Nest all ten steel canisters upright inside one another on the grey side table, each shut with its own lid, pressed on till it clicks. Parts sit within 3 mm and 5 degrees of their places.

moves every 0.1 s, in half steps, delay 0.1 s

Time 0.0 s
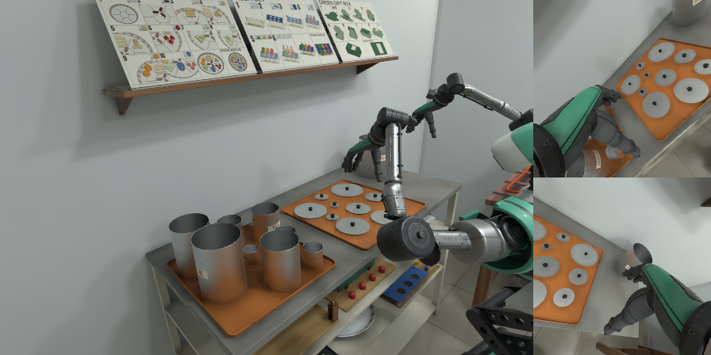C522 R655588562500600500455500589096t515488623i521606624m504606625r487607622l472604602e740580534 L577598486500600499546499411096t515512623i521394624m504394625r487393622l472396602e575605403

hold
R501492499 L501494499
R501478496e499486499 L501480496e499490504
R503460494501500501500e500472494 L503462494501500501500e499476504
R504448493e500458489 L503450494e502462504
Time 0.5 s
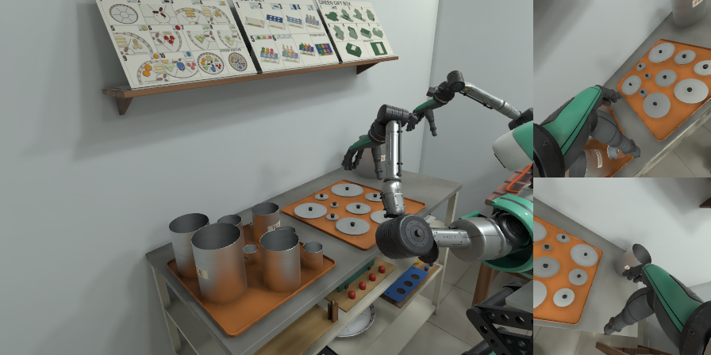C522 R655584562500600500454500589096t515488623i521606624m504606625r487607622l472604602e740579534 L577594486500600499546499411096t515512623i521394624m504394625r487393622l472396602e575604404

R504448496e495458487 L503446494e500460511
R501448499e497454486 L501448499e502458510
R499456501e498456487 L500456503500500500500e503460503
R497458503e498456487 L500458503e503460503
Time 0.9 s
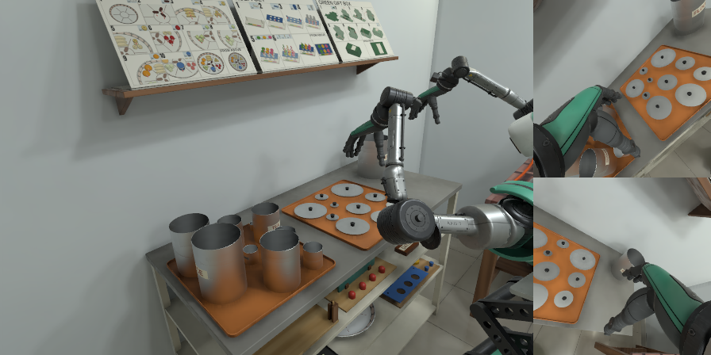C522 R655572560500600500455500589096t515488623i521606624m504606625r487607622l472604602e739569531 L578583485500600500546500411096t515512623i521394624m504394625r487393622l472396602e575595405

R499458501e501456487 L499458501e504460501
R500462500e502458489 L500460500e504462501
R499462501e500458489 L501460501e503464506
R499462504e500458489 L499462504e503466508
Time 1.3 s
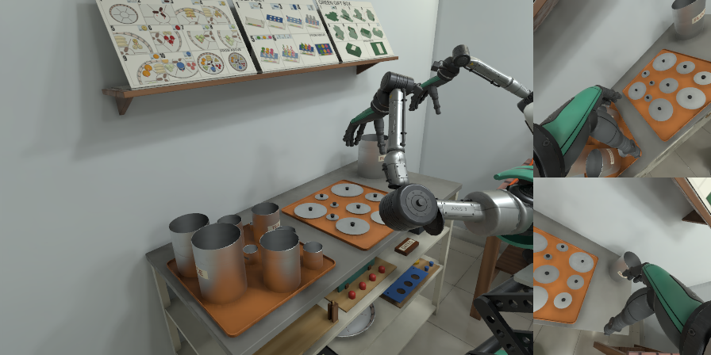C522 R655563561500600500455500589096t515488623i521606624m504606625r487607622l472604602e739559528 L578573485500600500546500411096t515512623i521394624m504394625r487393622l472396602e576587406

R499472504e501464493 L497472506499500499500e503472506
R499486504e501476496 L497486503e502484507
R499498504499500499500e500492500 L499496501e498500509
L499502501
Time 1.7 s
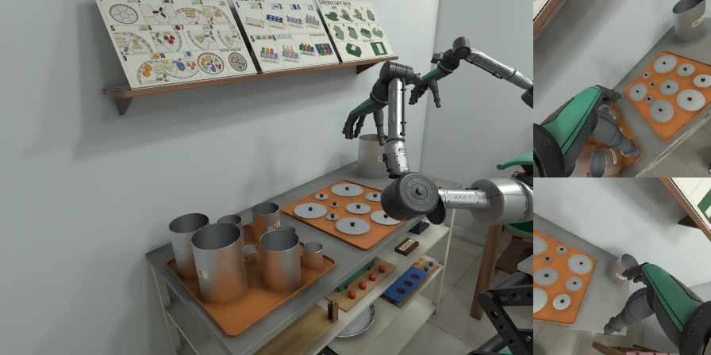C522 R655559562500600500455500589096t515488623i521606624m504606625r487607622l472604602e739552526 L578569486500600499546499411096t515512623i521394624m504394625r487393622l472396602e577581407

hold
hold
hold
hold
